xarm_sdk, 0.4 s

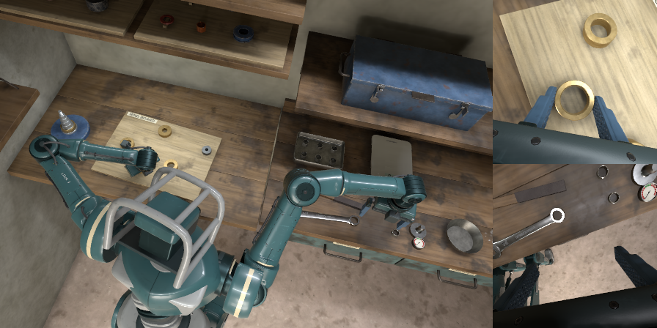R 391 -545 1073, 0 0 -100, 0 -100 0, 110. L 347 310 915, 25 44 -86, 87 -50 -1, 53. Base. Camera -185 -211 2096, 50 11 -86, 34 -94 8
right.set_servo_cartesian([390.7, -545.3, 1072.7, 179.9, 0.0, 0.1])
right.set_gripper_position(850)
left.set_servo_cartesian([346.6, 309.8, 914.9, -179.6, -30.4, 59.7])
left.set_gripper_position(411)
base.move(0.0, 0.0, 0.0)

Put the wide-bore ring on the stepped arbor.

right.set_servo_cartesian([390.6, -545.5, 1072.7, 179.9, 0.0, 0.1])
left.set_servo_cartesian([354.4, 352.0, 968.7, -179.6, -30.4, 63.3])
left.set_gripper_position(335)
